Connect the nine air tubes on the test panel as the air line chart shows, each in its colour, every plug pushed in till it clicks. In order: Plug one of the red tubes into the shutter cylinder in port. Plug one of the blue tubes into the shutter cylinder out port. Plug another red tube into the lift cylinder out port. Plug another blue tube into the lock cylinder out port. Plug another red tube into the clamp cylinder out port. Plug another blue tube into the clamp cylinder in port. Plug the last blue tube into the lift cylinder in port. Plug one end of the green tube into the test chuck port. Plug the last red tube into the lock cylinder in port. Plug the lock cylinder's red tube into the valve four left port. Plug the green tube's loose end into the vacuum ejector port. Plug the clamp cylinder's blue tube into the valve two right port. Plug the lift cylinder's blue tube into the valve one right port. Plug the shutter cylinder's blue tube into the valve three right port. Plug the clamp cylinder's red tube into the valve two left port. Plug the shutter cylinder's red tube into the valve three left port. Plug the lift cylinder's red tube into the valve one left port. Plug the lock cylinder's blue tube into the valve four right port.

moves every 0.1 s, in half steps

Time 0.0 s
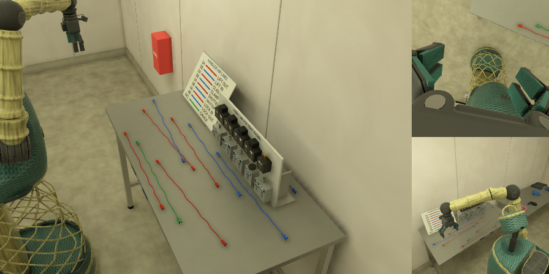C538 R335730725500600499547500412112e320644609

hold
B500500497
B500500491
B500500482
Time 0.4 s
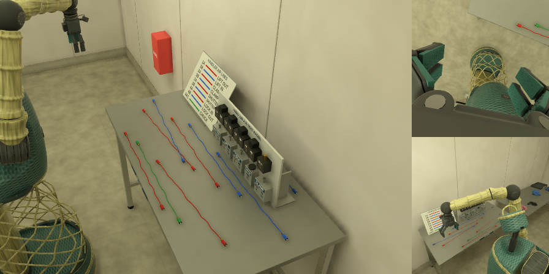C538 R337730724500600499545500411112e320644608

B501500472
R501500497 B501500462
B500500454
B501500447
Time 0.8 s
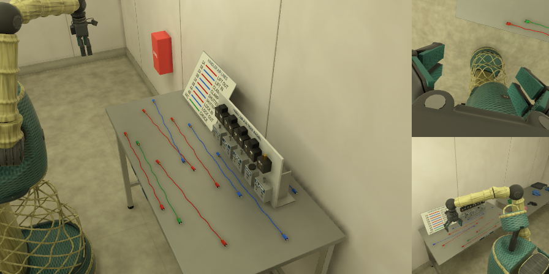C538 R350730714499600500534500406112e319644602

R499498498 B501500440
B501500434
B501500428
B501500425
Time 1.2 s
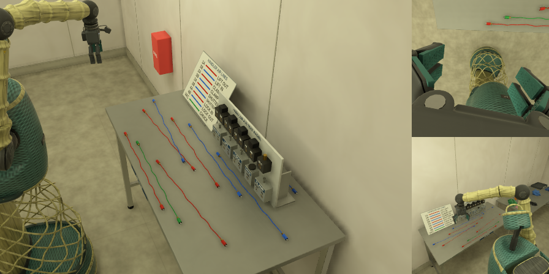C538 R370730693499600500514500401112e316644591

B501500421
R500500500 B501500420
B501500418
B501500419
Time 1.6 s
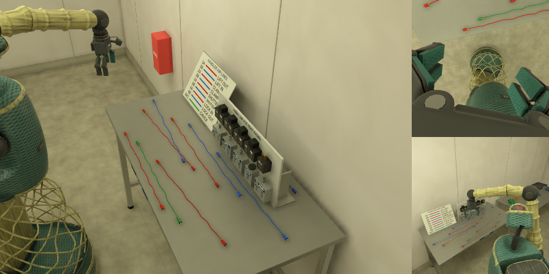C538 R384730669499600500493500400112e310644578

B502500420
B502500423
B501500426
B501500431
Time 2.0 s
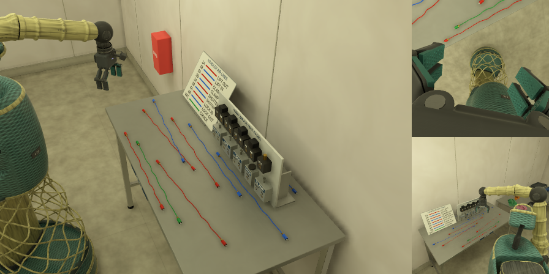C538 R395730635499600500468500405112e301644568

B501500437
B501500444
R501500502 B501500451
B500500460
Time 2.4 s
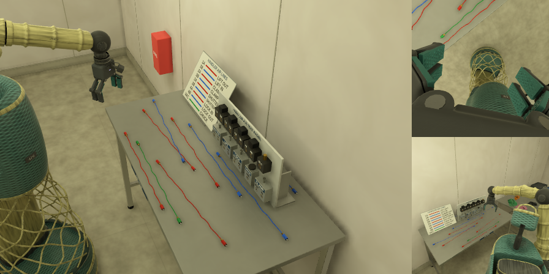C538 R397730613499600500453500412112e293644562

B500500468
R499500503 B501500477
R501500504 B500500486
B500500496
